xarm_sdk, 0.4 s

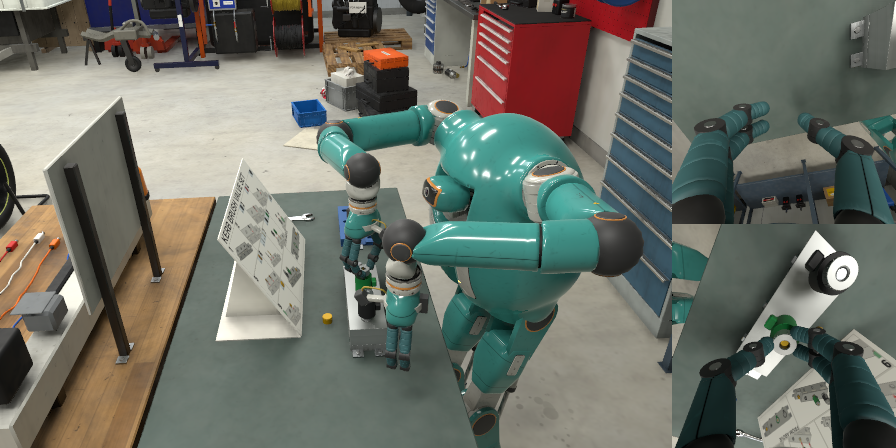R 391 96 136, 0 1 -100, 92 39 0, 18, tips 0 -19 145, 12 15 146, -12 17 146. L 426 376 134, 0 0 -100, -55 -83 0, 31, tips 0 24 145, 12 -24 147, -12 -24 146. Base. Camera 755 1065 830, -26 -83 -49, -95 32 -4
right.set_servo_cartesian([391.2, 96.3, 136.1, 179.8, -0.4, 112.8])
right.set_gripper_position(119)
right.move_thumb(0.0, -19.0, 145.0)
right.move_index(11.5, 14.9, 146.2)
right.move_middle(-11.5, 16.6, 146.4)
left.set_servo_cartesian([425.5, 375.5, 133.6, 179.9, 0.1, -33.6])
left.set_gripper_position(208)
left.move_thumb(0.0, 24.0, 145.2)
left.move_index(11.5, -23.9, 146.8)
left.move_middle(-11.5, -24.1, 146.5)
base.move(0.0, 0.0, 0.0)

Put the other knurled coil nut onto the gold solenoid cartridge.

right.set_servo_cartesian([392.2, 96.4, 134.1, 180.5, 0.2, 61.5])
right.set_gripper_position(21)
right.move_thumb(0.0, -7.7, 140.8)
right.move_index(11.5, 6.0, 143.0)
right.move_middle(-11.5, 7.4, 143.5)
left.set_servo_cartesian([425.9, 375.5, 133.8, 179.9, 0.1, -33.6])
left.move_thumb(0.0, 23.8, 145.1)
left.move_index(11.5, -23.7, 146.8)
left.move_middle(-11.5, -24.6, 146.4)
base.move(0.0, -0.1, 0.0)
